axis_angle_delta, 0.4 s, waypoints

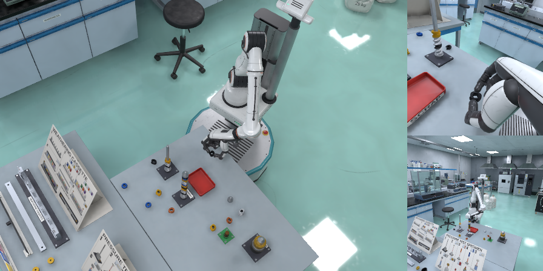R 485 130 42, 38 2 -92, 4 -100 0, 11, tips 25 42 154, 25 88 157, 9 61 94, -14 58 83, -30 58 76. Base. Camera 1403 615 1805, -47 -28 -84, -61 79 8

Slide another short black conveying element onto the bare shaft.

position: 4.9 -4.6 7.3; rotation: 0.00 0.00 1.00 13.1; gripper: 0.0; thumb: 0.1 0.7 -0.2; index: 0.1 -0.8 -0.3; middle: 0.0 0.1 -0.4; ring: -0.1 0.2 -0.3; little: 0.0 0.1 -0.3
base: 0.0 0.0 0.0
